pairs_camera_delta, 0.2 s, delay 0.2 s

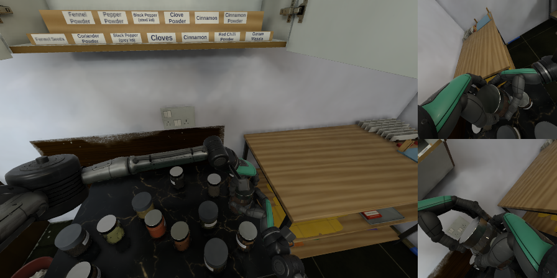R 118 203 571, -77 -32 56, 64 -47 61, 74, tips 15 1 125, 21 89 126, 4 90 125, -13 90 121, -28 89 109. L 114 169 545, -2 80 60, -90 25 -36, 65, tips 16 -8 125, 22 -89 126, 5 -89 125, -13 -80 122, -27 -84 109. Base. Head 0 36. Camera 1468, 0 -81 -59

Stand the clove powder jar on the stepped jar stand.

R: position x=+0 y=+0 z=+0 rotation rx=-0.1 ry=+0.1 rz=+0.1 grip=-15 thumb thumb_x=+2 thumb_y=+47 thumb_z=-8 index index_x=-1 index_y=-25 index_z=-2 middle middle_x=+0 middle_y=-12 middle_z=-1 ring ring_x=+1 ring_y=-8 ring_z=+0 little little_x=+0 little_y=+1 little_z=+0 | L: position x=-2 y=+0 z=-2 rotation rx=-0.1 ry=+0.0 rz=+0.0 grip=-15 thumb thumb_x=+3 thumb_y=-44 thumb_z=-11 index index_x=-2 index_y=+28 index_z=-3 middle middle_x=+1 middle_y=+17 middle_z=-3 ring ring_x=+0 ring_y=+2 ring_z=+0 | base forward=-1 left=+18 turn_left=+12.7
